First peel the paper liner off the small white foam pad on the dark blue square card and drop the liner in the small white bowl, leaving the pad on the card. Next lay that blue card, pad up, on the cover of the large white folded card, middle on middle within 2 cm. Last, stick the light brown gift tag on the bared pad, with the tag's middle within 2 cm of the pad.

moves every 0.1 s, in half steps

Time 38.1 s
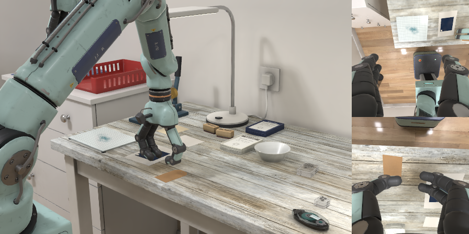C516 R487626572499600500431499573036t500470658i515529660m485529660e477505500 L419555625500600500570500429153t500592677i515409678m485409678e349479570

R449500570500496500500t500504500i500495500m500495500
R450500568502494501500t500503500i500495500m500495500
R457500561t500503500i500495500m500495500
R474498534t500503500i500495500m500495500
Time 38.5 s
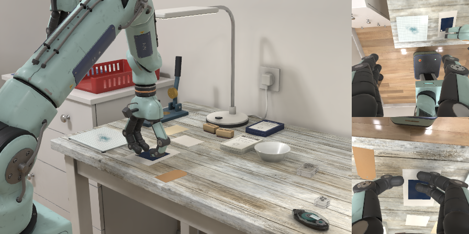C516 R477626586499600500429499570025t500474659i515523660m485523660e472510510 L419555625500600500570500429153t500592677i515409678m485409678e349479570

Rt500503500i500495500m500495500
Rt500504500i500495500m500495500
R500500500500500500500t500504500i500495500m500495500
Rt500504500i500495500m500495500
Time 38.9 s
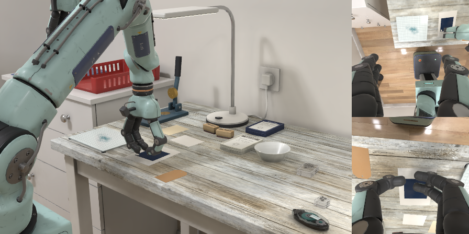C516 R476626587499600501429499570015t500479659i515517660m485517660e471510511 L419555625500600500570500429153t500592677i515409678m485409678e349479570

Rt500504500i500495500m500495500
Rt500504500i500495500m500495500
Rt500505500i500495500m500495500
Rt500505500i500495500m500495500
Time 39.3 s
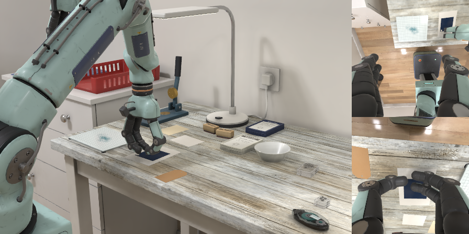C516 R476626587499600500429499570004t500483659i515511660m485511660e471510511 L419555625500600500570500429153t500592677i515409678m485409678e349479570

Rt500505500i500496500m500496500
R502500497t500498499i500506499m500506499
R507500488500502500500t500493499i500510500m500510500
R514500478t500490499i500513500m500513500
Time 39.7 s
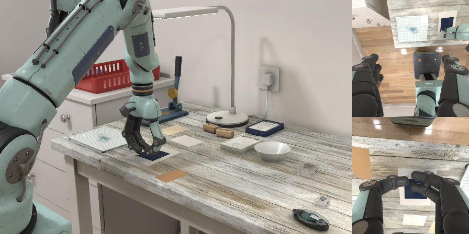C516 R476626586499600500429499571006t500484659i515513660m485513660e472510510 L419555625500600500570500429153t500592677i515409678m485409678e349479570

R522500469500504500500t500489500i500512500m500512500
R530500459500504500500t500489502i500512500m500512500
R536500449500504500500t500489501i500512500m500512500
R543500439500504500500t500489502i500512502m500512502
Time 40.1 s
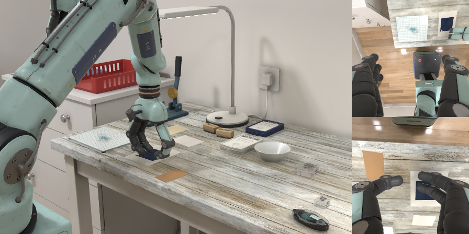C516 R482626578499600501431499573035t500470660i515528660m485528660e475507504 L419555625500600500570500429153t500592677i515409678m485409678e349479570

R546500434500504500500i500508503m500508503
R545500436500506500500i500505502m500505502
R541502443
R534502452500504500500
